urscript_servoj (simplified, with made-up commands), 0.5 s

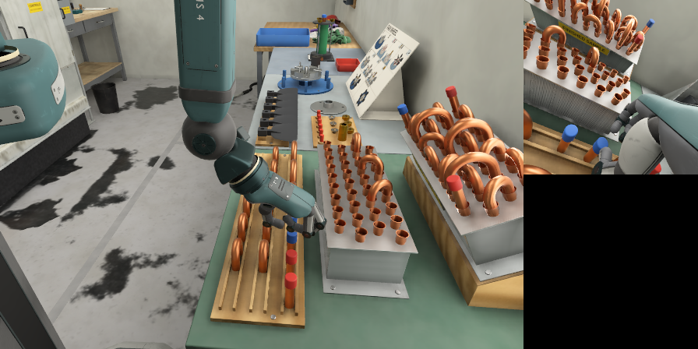R joints 32 56 128 -42 18, 445 -207 65, 14 14 -98, 69 -72 0, 15, tips 17 26 106, 18 68 107, 7 43 74. Torso joints 847. Base. Camera 194 -584 468, 39 75 -53, 89 -46 -1
servoj([0.5503, 0.9713, 2.2410, -0.7378, 0.3205])
rq_move(216)
set_thumb([0.017, 0.026, 0.106])
set_index([0.018, 0.068, 0.107])
set_middle([0.007, 0.043, 0.074])
set_torso([0.847])
set_base([0.000, 0.000, 0.0000])

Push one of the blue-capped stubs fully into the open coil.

servoj([0.5403, 1.0500, 2.1933, -0.7769, 0.3309])
rq_move(236)
set_thumb([0.017, 0.031, 0.106])
set_index([0.018, 0.061, 0.108])
set_middle([0.007, 0.043, 0.075])
set_base([0.000, 0.000, -0.0002])
